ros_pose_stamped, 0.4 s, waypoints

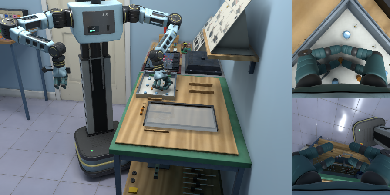R 372 -290 110, -1 -1 -100, -97 26 0, 28, tips 19 -22 109, 19 22 109, -19 23 109, -19 -23 109. L 448 299 25, 38 10 -92, 25 -97 0, 0, tips 19 6 109, 19 -7 108, -19 -11 107, -19 9 107. Base. Camera 1775 -388 777, -81 35 -47, 38 92 2
right_pose: {position: {x: 0.3725, y: -0.2902, z: 0.1096}, orientation: {x: 0.610, y: -0.793, z: 0.003, w: 0.007}}
right_gripper: {position: 0.0285}
right_thumb: {thumb_x: 0.0186, thumb_y: -0.0223, thumb_z: 0.1092}
right_index: {index_x: 0.0186, index_y: 0.0224, index_z: 0.1091}
right_middle: {middle_x: -0.0186, middle_y: 0.0227, middle_z: 0.1089}
right_ring: {ring_x: -0.0186, ring_y: -0.0227, ring_z: 0.1090}
left_pose: {position: {x: 0.4482, y: 0.2992, z: 0.0249}, orientation: {x: -0.972, y: -0.125, z: -0.199, w: 0.027}}
left_gripper: {position: 0.0000}
left_thumb: {thumb_x: 0.0186, thumb_y: 0.0063, thumb_z: 0.1085}
left_index: {index_x: 0.0186, index_y: -0.0073, index_z: 0.1084}
left_middle: {middle_x: -0.0186, middle_y: -0.0110, middle_z: 0.1072}
left_ring: {ring_x: -0.0186, ring_y: 0.0088, ring_z: 0.1073}
base: {forward: 0.0000, left: 0.0000, turn_left: 0.000}

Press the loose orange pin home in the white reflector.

right_pose: {position: {x: 0.3724, y: -0.2897, z: 0.1104}, orientation: {x: 0.610, y: -0.793, z: 0.004, w: 0.006}}
right_gripper: {position: 0.0286}
right_thumb: {thumb_x: 0.0186, thumb_y: -0.0223, thumb_z: 0.1091}
right_index: {index_x: 0.0186, index_y: 0.0221, index_z: 0.1089}
right_middle: {middle_x: -0.0186, middle_y: 0.0233, middle_z: 0.1095}
right_ring: {ring_x: -0.0186, ring_y: -0.0226, ring_z: 0.1090}
left_pose: {position: {x: 0.4492, y: 0.3002, z: 0.0263}, orientation: {x: -0.970, y: -0.126, z: -0.204, w: 0.028}}
left_thumb: {thumb_x: 0.0185, thumb_y: 0.0068, thumb_z: 0.1081}
left_index: {index_x: 0.0186, index_y: -0.0078, index_z: 0.1081}
left_middle: {middle_x: -0.0186, middle_y: -0.0084, middle_z: 0.1075}
left_ring: {ring_x: -0.0186, ring_y: 0.0076, ring_z: 0.1078}
